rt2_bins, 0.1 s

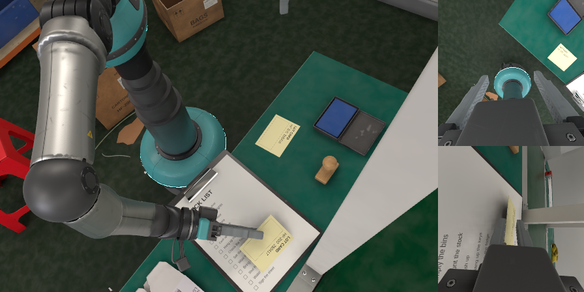R 256 -491 36, 87 -15 -46, 36 -44 82, 18. L 400 -23 256, 0 0 -100, 0 -100 0, 80. Camera 279 -644 787, -9 45 -89, 98 -11 -16

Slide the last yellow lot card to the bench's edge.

0 124 133 130 128 128 128 198 128 128 128 128 128 128 0
